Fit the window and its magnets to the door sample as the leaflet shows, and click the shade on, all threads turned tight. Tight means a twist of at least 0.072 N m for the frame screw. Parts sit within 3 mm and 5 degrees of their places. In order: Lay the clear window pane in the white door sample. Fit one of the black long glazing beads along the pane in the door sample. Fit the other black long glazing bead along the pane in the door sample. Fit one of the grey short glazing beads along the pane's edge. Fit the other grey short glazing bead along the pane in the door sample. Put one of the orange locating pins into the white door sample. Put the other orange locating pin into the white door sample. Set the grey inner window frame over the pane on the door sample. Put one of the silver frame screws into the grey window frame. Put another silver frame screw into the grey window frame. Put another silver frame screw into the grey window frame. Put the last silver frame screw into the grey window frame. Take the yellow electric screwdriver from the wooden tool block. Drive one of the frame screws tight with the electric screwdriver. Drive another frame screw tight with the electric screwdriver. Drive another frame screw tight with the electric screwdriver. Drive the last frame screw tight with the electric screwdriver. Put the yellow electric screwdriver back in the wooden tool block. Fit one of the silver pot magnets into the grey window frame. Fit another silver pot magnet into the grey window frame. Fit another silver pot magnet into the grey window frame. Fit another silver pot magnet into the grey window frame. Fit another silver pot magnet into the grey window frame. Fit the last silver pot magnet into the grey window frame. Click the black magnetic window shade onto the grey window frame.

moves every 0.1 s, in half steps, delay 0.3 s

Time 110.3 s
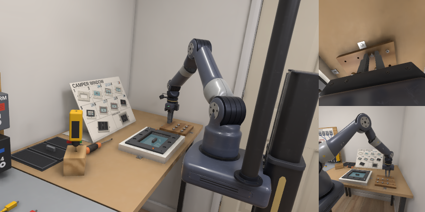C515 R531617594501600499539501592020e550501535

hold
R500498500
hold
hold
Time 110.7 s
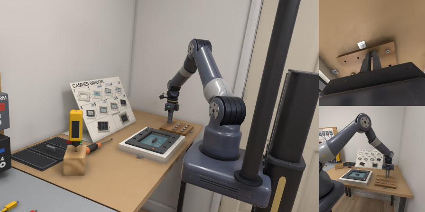C515 R531617594501600499539501592008e550501535

hold
R501486497
R501470497
R501452497
R499444494
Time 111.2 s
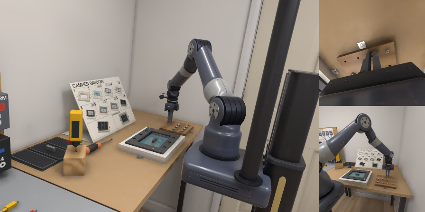C515 R531616594501600498539501592008e550501535

R497450470
R493462441
R492478415
R489490401
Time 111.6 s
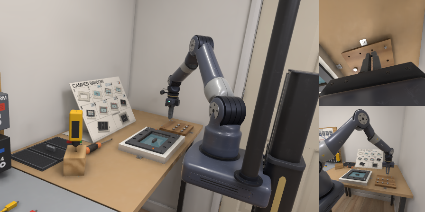C515 R531608594501600499539501592008e551496531

R488496394
R489498392
R488498394
R488498394
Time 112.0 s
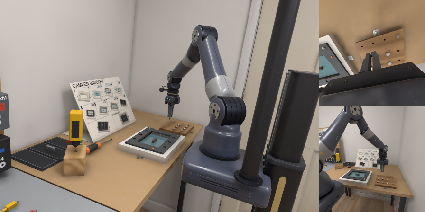C515 R529602578501600499539501592008e551486520

R487500393
R488500394
R487498393
R487498393
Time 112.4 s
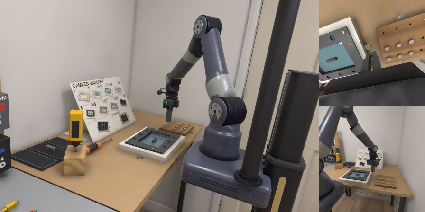C515 R526602554501600499539500592008e551478507

R488500394
R487500393
R487500393
R488500394
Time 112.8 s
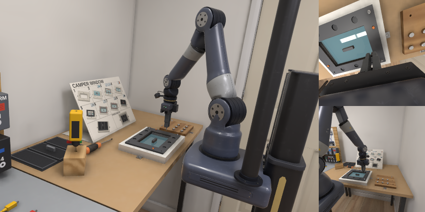C515 R523602531501600499539500592008e550472495

R488500394
R488502394
R487508402
R490514416
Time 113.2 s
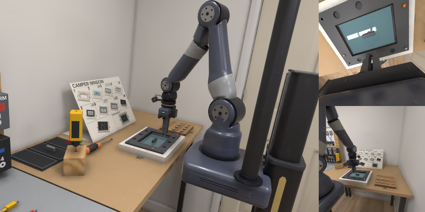C515 R520602505502600500539500592008e551468480

R493518445
R496518473
R498512492
hold
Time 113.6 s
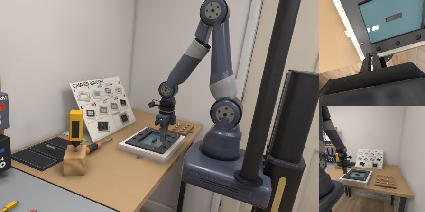C515 R518604486502600500539499592008e549468475

R500500500
hold
hold
R503502501
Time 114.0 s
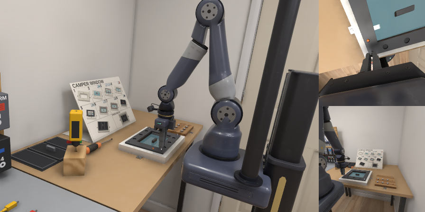C515 R517607483502600499539500592008e545469474

R503506501
R503508501
R501510502
R500510500
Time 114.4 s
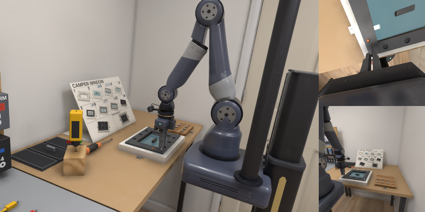C515 R517607483502600499539500592008e545469474

R500510500
R500510500
R500510500
R500510500
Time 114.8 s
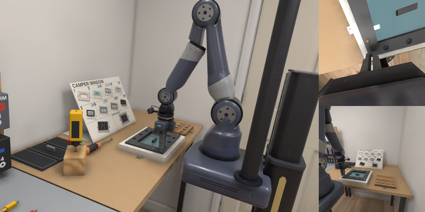C515 R517609483502600499539500592008e542470475

R500510500
R500508500
R499504498
hold
